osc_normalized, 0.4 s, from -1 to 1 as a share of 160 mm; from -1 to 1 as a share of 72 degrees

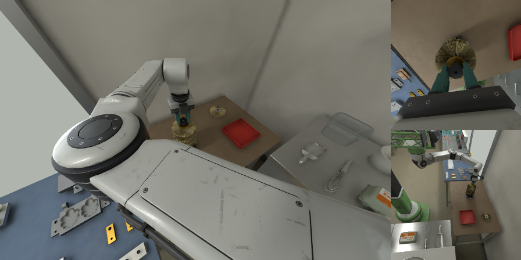R 891 -10 226, 0 -1 -100, -20 -98 1, 34. Base. Head -31 50. Camera 508 155 649, 55 -33 -77, -52 -86 0

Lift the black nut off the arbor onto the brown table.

[-0.002, 0.008, 0.006, 0.001, 0.000, 0.586, 0.99, 0.000, 0.000, 0.000, 0.000, 0.000]
